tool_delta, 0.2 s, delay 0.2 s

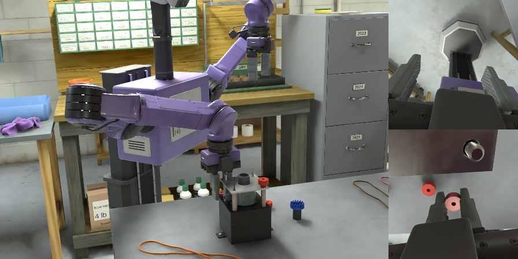R 53 489 1141, 0 100 0, -94 0 -35, 23. L 206 228 1512, 0 100 0, -51 0 -86, 94. Base. Camera 550, -1 26 97, 100 4 0

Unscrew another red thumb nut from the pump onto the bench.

R497499547500500514477 L500500500 B500500500
